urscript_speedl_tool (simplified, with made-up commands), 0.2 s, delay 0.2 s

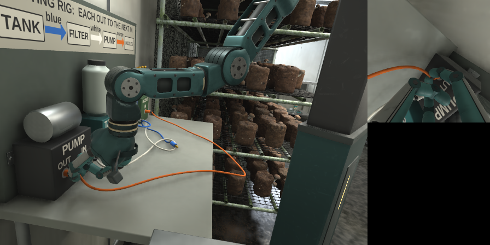R -209 286 459, -65 75 8, -75 -66 8, 17, tips 0 30 106, 9 5 150, -9 5 149. Base. Camera 333, 3 28 96, 100 -9 0

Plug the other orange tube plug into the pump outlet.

speedl(in_tool([-0.001, -0.044, -0.039, 0.00, 0.00, 0.00]), a=5)
rq_move(211)
set_thumb([0.000, 0.000, 0.000])
set_index([0.000, 0.000, 0.000])
set_middle([0.000, 0.000, 0.000])
set_base([0.001, 0.000, 0.00])
